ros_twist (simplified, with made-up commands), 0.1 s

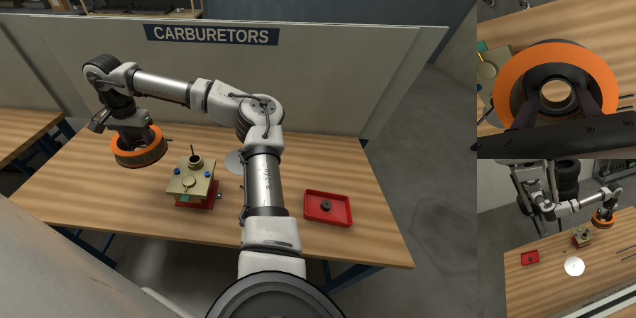R 509 501 221, -1 1 -100, -32 95 2, 55. Base. Head 26 47. Camera 242 35 635, 61 30 -73, 44 -90 0

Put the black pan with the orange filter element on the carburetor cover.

twist: {linear: {x: 0.094, y: -0.173, z: 0.108}, angular: {x: 0.00, y: 0.00, z: 0.00}}
gripper: {position: 0.045}
cmd_vel: {linear: {x: 0.000, y: 0.000}, angular: {z: 0.00}}
head: {pan: 0.00, tilt: 0.00}
